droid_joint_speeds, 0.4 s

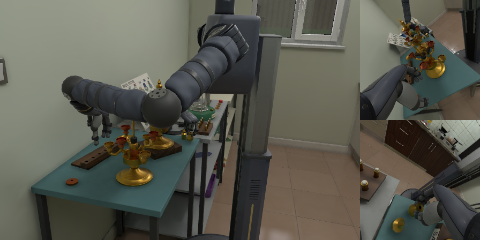R joints -23 70 -30 110 79 -73 -131, 132 -359 53, 0 0 -100, -88 47 0, 11, tips 15 32 124, 24 57 125, 5 60 125, -10 41 57, -22 41 53. L joints 53 51 -59 95 102 -78 -70, 470 200 253, 0 0 -100, 24 97 0, 50, tips 15 -14 125, 24 -79 125, 6 -80 126, -10 -41 66, -22 -40 60. Torso joints 851. Base. Camera 223 1152 656, -2 -94 -33, -100 1 3

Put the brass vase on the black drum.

[-0.03, 0.28, 0.09, 0.41, 0.12, -0.04, 0.21, 1.00, 0.000, 0.000, 0.000, 0.000, 0.000, 0.000, 0.000, -0.003, -0.001, -0.002, 0.002, -0.003, 0.000, 0.001, -0.002, 0.00, 0.00, 0.00, 0.00, 0.00, 0.00, 0.00, 0.47, 0.000, 0.000, 0.000, 0.000, 0.000, 0.000, 0.000, 0.000, 0.000, 0.000, 0.000, 0.000, 0.000, 0.000, 0.000, 0.000, 0.000, 0.000, 0.000]
